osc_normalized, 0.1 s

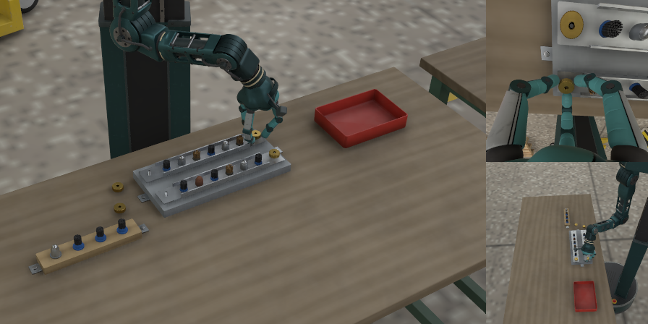R 203 266 43, -1 -1 -100, 2 -100 1, 28, tips 0 -23 152, 19 11 152, -19 11 152. Base. Camera 1784 60 1229, -77 9 -63, 8 100 4

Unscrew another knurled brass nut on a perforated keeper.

[0.000, 0.004, 0.003, -0.001, -0.002, -0.059, 0.74, 0.000, 0.009, 0.000, -0.009, -0.004, -0.003, 0.008, -0.005, 0.000, 0.000, 0.000, 0.000]
